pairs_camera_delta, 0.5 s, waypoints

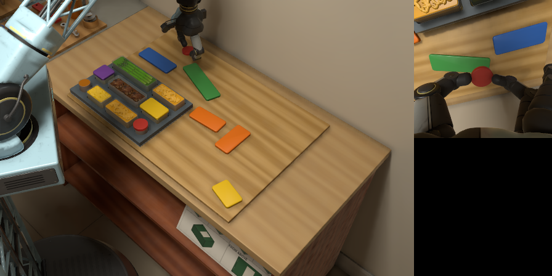R -66 -310 1768, -3 62 78, -50 -69 52, 39, tips 0 -35 158, 30 124 157, 0 28 161, -30 125 157. Base. Camera 1243, 2 -66 -75

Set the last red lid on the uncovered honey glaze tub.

position x=-144 y=+32 z=-30 rotation rx=-0.5 ry=+19.9 rz=+24.0 grip=-15 thumb thumb_x=+0 thumb_y=+2 thumb_z=+0 index index_x=+0 index_y=+0 index_z=+0 middle middle_x=+0 middle_y=-6 middle_z=-2 ring ring_x=+0 ring_y=+2 ring_z=-2 | base forward=+0 left=+0 turn_left=+0.0
